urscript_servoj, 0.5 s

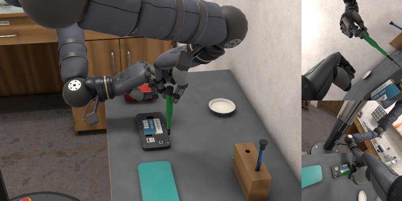R joints 71 30 -95 64 120 -83 -120, 501 -154 1023, 0 9 -100, -82 57 5, 1, tips 14 38 124, 15 62 125, 7 45 62, -10 43 56, -21 40 52. L joints 21 -2 -84 60 -76 -89 106, 491 -36 961, 83 26 -49, -51 2 -86, 0, tips 21 -44 81, 17 -48 124, 6 -44 74, -10 -40 66, -23 -38 60. Torso joints 921. Base. Camera 509 -868 1489, -6 83 -56, 100 7 -1
servoj([1.2385, 0.5259, -1.6572, 1.1177, 2.0950, -1.4541, -2.0934]) # right
rq_move(253) # right
set_thumb([0.014, 0.038, 0.124]) # right
set_index([0.015, 0.062, 0.125]) # right
set_middle([0.007, 0.045, 0.062]) # right
set_ring([-0.010, 0.043, 0.056]) # right
set_little([-0.021, 0.040, 0.052]) # right
servoj([0.3601, -0.0366, -1.4651, 1.0421, -1.3285, -1.5460, 1.8513]) # left
rq_move(255) # left
set_thumb([0.021, -0.044, 0.081]) # left
set_index([0.017, -0.048, 0.124]) # left
set_middle([0.006, -0.044, 0.074]) # left
set_ring([-0.010, -0.040, 0.066]) # left
set_little([-0.023, -0.038, 0.060]) # left
set_torso([0.921])
set_base([0.000, 0.000, 0.0000])

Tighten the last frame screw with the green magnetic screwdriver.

servoj([1.3101, 0.2681, -1.8035, 0.9495, 1.8815, -1.7904, -2.7322]) # right
rq_move(255) # right
set_thumb([0.017, 0.056, 0.117]) # right
set_index([0.018, 0.043, 0.118]) # right
set_middle([0.007, 0.044, 0.063]) # right
set_ring([-0.010, 0.042, 0.057]) # right
set_little([-0.020, 0.040, 0.053]) # right
servoj([0.3600, -0.0372, -1.4654, 1.0440, -1.3288, -1.5467, 1.8482]) # left
set_index([0.017, -0.048, 0.125]) # left
set_middle([0.006, -0.044, 0.075]) # left
set_base([0.000, 0.000, -0.0003])
